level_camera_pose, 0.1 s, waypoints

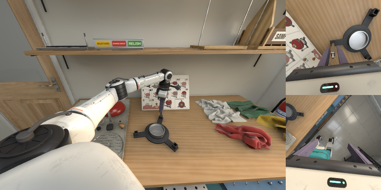R 308 123 -43, 0 100 0, 64 0 -77, 128. L 134 435 548, 0 100 0, -35 0 -94, 30. Base. Head 50 30. Camera 1381, 0 50 87, 100 0 0
R577531239500600500564500423128 L533609387500600500465500406030 B500500500 E500500

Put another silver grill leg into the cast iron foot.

L533605387500600501465501406030 B501500500 E497500
